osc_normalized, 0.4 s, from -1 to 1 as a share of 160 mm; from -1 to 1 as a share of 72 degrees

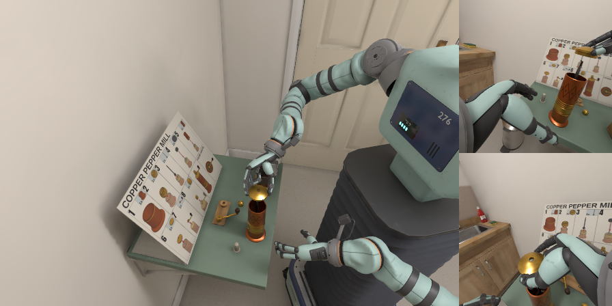R 443 -45 1076, 13 80 -59, 99 -17 -2, 30, tips 12 13 104, 12 73 106, 5 38 53. L 374 56 962, 23 -79 -57, -96 -28 0, 76, tips 12 5 105, 20 -83 105, 5 -84 105. Base. Camera 595 397 1686, -12 -70 -70, -98 20 -3

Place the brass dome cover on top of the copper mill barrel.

[-0.004, 0.003, -0.144, 0.000, 0.000, 0.000, 0.63, 0.000, 0.000, 0.000, 0.000, 0.000, 0.000, 0.000, 0.000, 0.000, 0.000, 0.000, 0.000, 0.000, 0.000, 0.000, -0.89, 0.000, 0.000, 0.000, 0.000, 0.000, 0.000, 0.000, 0.000, 0.000, 0.000, 0.000, 0.000]
